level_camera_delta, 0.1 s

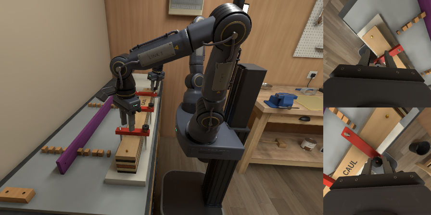R -33 386 1000, -11 99 13, 74 0 67, 30. L -114 340 486, 0 100 0, -69 0 72, 42. Base. Camera 590, 2 47 88, 100 -4 0

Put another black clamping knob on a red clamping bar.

R500507500500500500470 L500500500 B500500500
